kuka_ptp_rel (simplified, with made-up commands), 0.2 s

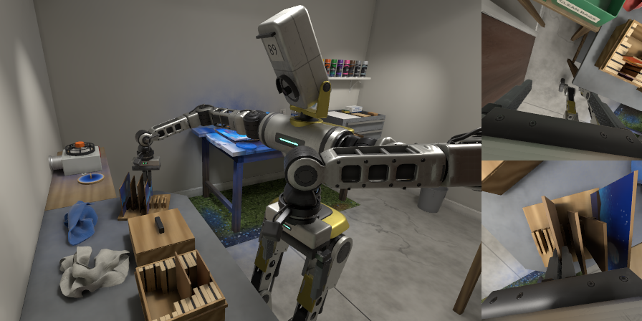R joints 72 86 -88 81 -89 74 -66, 366 -559 119, 0 0 -100, 88 -48 0, 4. L joints 130 60 -125 112 -72 84 -135, 400 280 280, 0 0 -100, 0 -100 0, 110. Torso joints 464. Base. Camera 737 530 650, -59 -72 -35, -78 62 4

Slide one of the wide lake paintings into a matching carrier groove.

R: PTP_REL {A1 1.34, A2 0.83, A3 1.50, A4 0.99, A5 -0.34, A6 2.80, A7 0.24}
R: GRIP(0.4)
L: PTP_REL {A1 0.03, A2 0.08, A3 -0.01, A4 0.05, A5 -0.02, A6 0.01, A7 -0.02}
